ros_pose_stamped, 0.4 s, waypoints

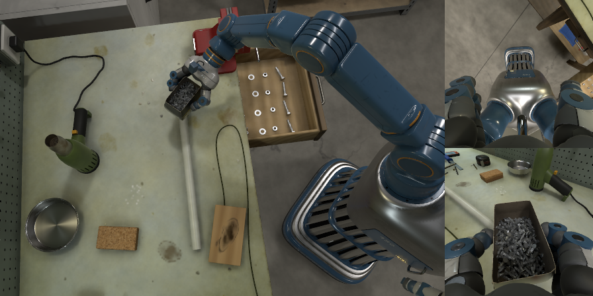R 207 -742 1018, 85 -14 -50, -16 -99 0, 63, tips 0 -45 116, 16 37 117, -15 44 118. L 310 -2 1225, 0 0 -100, 0 -100 0, 115, tips 0 72 116, 15 -71 117, -15 -71 117. Camera 463 -396 1944, -20 -17 -96, -61 79 -1
right_pose: {position: {x: 0.2068, y: -0.7423, z: 1.0177}, orientation: {x: 0.863, y: -0.070, z: 0.498, w: 0.041}}
right_gripper: {position: 0.0626}
right_thumb: {thumb_x: 0.0000, thumb_y: -0.0446, thumb_z: 0.1160}
right_index: {index_x: 0.0155, index_y: 0.0369, index_z: 0.1173}
right_middle: {middle_x: -0.0153, middle_y: 0.0444, middle_z: 0.1177}
left_pose: {position: {x: 0.3103, y: -0.0019, z: 1.2250}, orientation: {x: -1.000, y: 0.000, z: 0.001, w: 0.001}}
left_gripper: {position: 0.1146}
left_thumb: {thumb_x: 0.0000, thumb_y: 0.0720, thumb_z: 0.1156}
left_index: {index_x: 0.0152, index_y: -0.0706, index_z: 0.1173}
left_middle: {middle_x: -0.0152, middle_y: -0.0706, middle_z: 0.1173}

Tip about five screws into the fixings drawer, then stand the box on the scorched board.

right_pose: {position: {x: 0.1484, y: -0.6642, z: 1.0245}, orientation: {x: 0.867, y: 0.024, z: 0.497, w: -0.014}}
right_gripper: {position: 0.0488}
right_thumb: {thumb_x: 0.0000, thumb_y: -0.0223, thumb_z: 0.1099}
right_index: {index_x: 0.0154, index_y: 0.0160, index_z: 0.1104}
right_middle: {middle_x: -0.0154, middle_y: 0.0349, middle_z: 0.1169}
left_pose: {position: {x: 0.3099, y: -0.0011, z: 1.2253}, orientation: {x: -1.000, y: 0.000, z: 0.000, w: 0.000}}
